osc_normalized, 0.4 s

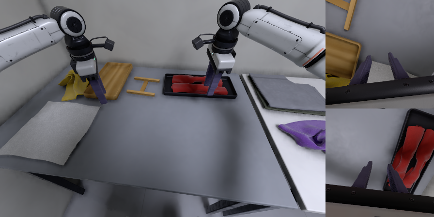R 578 -190 118, 8 -3 -100, 100 1 8, 45. L 545 241 104, 1 0 -100, -94 -35 -1, 50. Base. Head 0 48. Camera 149 0 468, 67 0 -74, 0 -100 0

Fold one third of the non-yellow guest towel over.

[0.000, 0.000, 0.000, 0.000, 0.000, 0.000, 0.30, -0.116, 0.228, 0.002, -0.001, 0.005, 0.114, 0.22, 0.000, 0.000, -0.109, 0.000, 0.000]
